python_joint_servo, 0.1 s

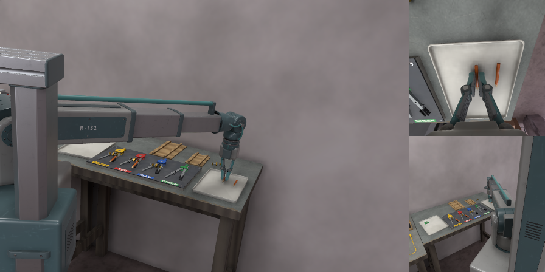R joints 57 85 160 160 0 -86 -32, 468 -654 26, 0 0 -100, -43 -90 0, 5. Torso joints 606. Base. Camera -797 -334 607, 94 -16 -31, -12 -98 13
arm.servo_j([1.002, 1.491, 0.160, 0.160, -0.001, -1.493, -0.553])
arm.gripper.move(0.005)
torso.move(0.606)
base.move(0.000, 0.000, 0.000)

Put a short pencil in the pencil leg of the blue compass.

arm.servo_j([0.983, 1.525, 0.148, 0.148, -0.001, -1.527, -0.552])
arm.gripper.move(0.003)
